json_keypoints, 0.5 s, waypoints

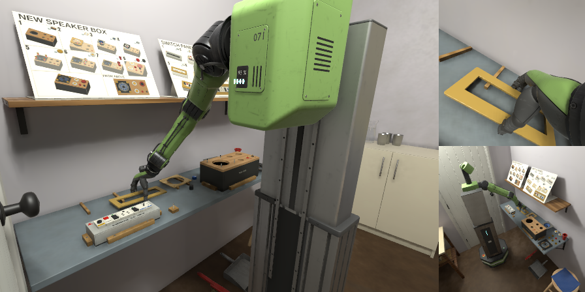R 124 -670 777, 15 3 -99, 20 -98 0, 85, tips 15 -2 125, 23 98 125, 6 98 125, -10 40 60. Base. Camera 437 304 1271, -61 -76 -25, -78 62 3
{"arm": {"points": [106.2, -673.6, 895.3, 113.4, -618.6, 776.5, 134.2, -722.0, 776.8], "thumb": [15.2, -2.4, 124.8], "index": [23.3, 98.0, 125.2], "middle": [5.7, 98.2, 125.3], "ring": [-10.2, 40.3, 59.9]}, "base": [0.0, 0.0, 0.000]}

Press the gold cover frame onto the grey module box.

{"arm": {"points": [106.3, -674.2, 908.2, 114.8, -626.4, 789.5, 132.6, -715.1, 789.6], "thumb": [17.3, 47.6, 118.8], "index": [21.7, 70.7, 126.2], "middle": [5.3, 72.4, 122.3], "ring": [-10.2, 41.6, 56.4]}, "base": [0.1, 0.0, 0.000]}
